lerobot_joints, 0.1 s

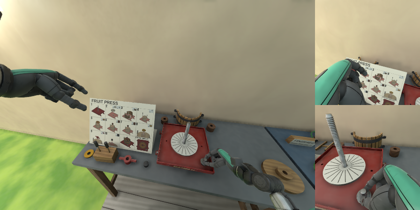R joints -37 17 20 128 50 -48 20, 340 -267 90, 21 57 -79, 94 -34 0, 2, tips 15 33 124, 16 57 125, 6 45 63, -11 43 56, -22 42 51. L joints 31 59 8 144 71 -96 84, 375 198 455, 23 -55 -80, -93 -37 -1, 50, tips 15 -3 125, 15 -92 125, 6 -44 74, -10 -41 66, -22 -39 59. Torso joints 352. Base. Camera 103 -6 624, 80 -5 -60, -6 -100 0
{"right_j1.pos": -36.6, "right_j2.pos": 17.4, "right_j3.pos": 19.9, "right_j4.pos": 128.0, "right_j5.pos": 50.0, "right_j6.pos": -47.9, "right_j7.pos": 19.9, "right_grip.pos": 3, "right_thumb_x.pos": 15.3, "right_thumb_y.pos": 33.5, "right_thumb_z.pos": 124.0, "right_index_x.pos": 16.1, "right_index_y.pos": 56.7, "right_index_z.pos": 125.4, "right_middle_x.pos": 6.5, "right_middle_y.pos": 45.1, "right_middle_z.pos": 62.5, "right_ring_x.pos": -10.5, "right_ring_y.pos": 42.6, "right_ring_z.pos": 55.6, "right_little_x.pos": -22.1, "right_little_y.pos": 41.7, "right_little_z.pos": 50.7, "left_j1.pos": 31.0, "left_j2.pos": 59.5, "left_j3.pos": 8.4, "left_j4.pos": 143.9, "left_j5.pos": 70.5, "left_j6.pos": -95.7, "left_j7.pos": 84.3, "left_grip.pos": 52, "left_thumb_x.pos": 15.1, "left_thumb_y.pos": -2.7, "left_thumb_z.pos": 124.8, "left_index_x.pos": 14.7, "left_index_y.pos": -91.5, "left_index_z.pos": 125.2, "left_middle_x.pos": 6.3, "left_middle_y.pos": -43.7, "left_middle_z.pos": 74.0, "left_ring_x.pos": -9.5, "left_ring_y.pos": -40.7, "left_ring_z.pos": 66.3, "left_little_x.pos": -21.7, "left_little_y.pos": -39.2, "left_little_z.pos": 59.5, "t1.pos": 352.0, "forward.pos": 0.0, "left.pos": 0.0, "turn_left.pos": 0.0}

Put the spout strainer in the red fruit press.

{"right_j1.pos": -36.5, "right_j2.pos": 17.3, "right_j3.pos": 19.5, "right_j4.pos": 127.2, "right_j5.pos": 50.0, "right_j6.pos": -47.2, "right_j7.pos": 19.3, "right_grip.pos": 0, "right_thumb_x.pos": 16.0, "right_thumb_y.pos": 44.5, "right_thumb_z.pos": 121.1, "right_index_x.pos": 17.3, "right_index_y.pos": 46.0, "right_index_z.pos": 121.5, "right_middle_x.pos": 6.4, "right_middle_y.pos": 45.1, "right_middle_z.pos": 62.5, "right_ring_x.pos": -10.8, "right_ring_y.pos": 42.8, "right_ring_z.pos": 55.4, "right_little_x.pos": -21.6, "right_little_y.pos": 41.7, "right_little_z.pos": 50.6, "left_j1.pos": 30.9, "left_j2.pos": 59.5, "left_j3.pos": 8.4, "left_j4.pos": 143.9, "left_j5.pos": 70.6, "left_j6.pos": -95.7, "left_j7.pos": 84.3, "left_grip.pos": 52, "left_thumb_x.pos": 15.2, "left_thumb_y.pos": -2.7, "left_thumb_z.pos": 124.9, "left_index_x.pos": 14.6, "left_index_y.pos": -91.6, "left_index_z.pos": 125.2, "left_middle_x.pos": 6.3, "left_middle_y.pos": -43.7, "left_middle_z.pos": 73.4, "left_ring_x.pos": -9.5, "left_ring_y.pos": -40.7, "left_ring_z.pos": 66.4, "left_little_x.pos": -21.5, "left_little_y.pos": -39.2, "left_little_z.pos": 59.5, "t1.pos": 352.0, "forward.pos": 0.0, "left.pos": 0.0, "turn_left.pos": 0.0}
